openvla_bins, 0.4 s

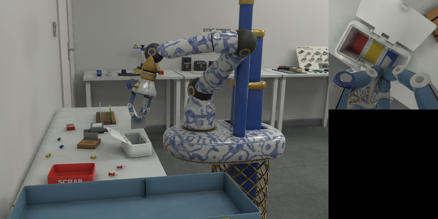R -101 32 1326, -26 96 8, -35 -17 92, 0, tips 0 -9 147, 6 5 146, -6 5 146. Base. Camera 451, 1 -97 -22

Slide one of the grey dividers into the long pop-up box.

122 135 130 127 128 127 0 128 128 128 128 128 128 128 128 128 128 128 128
